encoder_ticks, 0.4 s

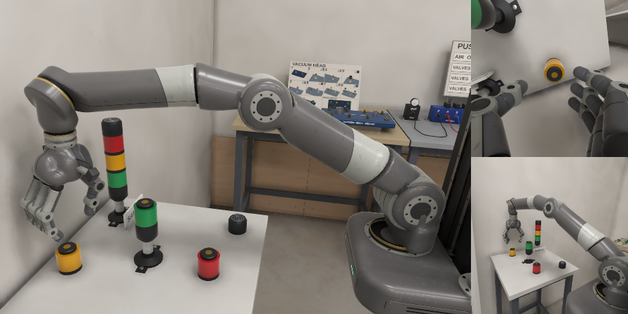R joints -9 53 5 42 -37 99 -81, 791 130 138, 6 -3 -100, 45 89 0, 72, tips 0 -49 176, 30 47 178, 0 47 178, -30 47 178. Torso joints 673. Base. Camera 338 769 591, 13 -91 -39, -99 -16 4
1947,2654,2110,2524,1627,3172,1130,72,0,-49,176,30,47,178,0,47,178,-30,47,178,673,0,0,2048

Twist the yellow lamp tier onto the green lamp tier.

1957,2689,2136,2512,1626,3135,1017,73,0,-50,176,30,47,177,0,47,178,-30,47,177,673,0,0,2048
